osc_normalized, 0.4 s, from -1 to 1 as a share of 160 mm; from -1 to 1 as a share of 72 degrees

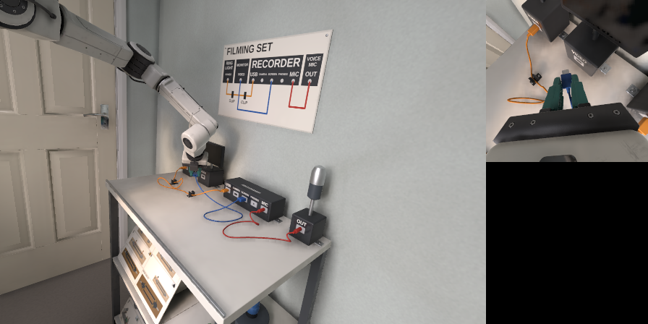R 876 74 76, 39 51 -77, 79 -62 0, 20. Base. Camera 354 -712 383, 69 68 -25, 72 -69 12

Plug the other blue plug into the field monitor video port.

[0.005, 0.058, 0.013, -0.004, -0.004, -0.230, 1.00, 0.000, 0.000, 0.000]
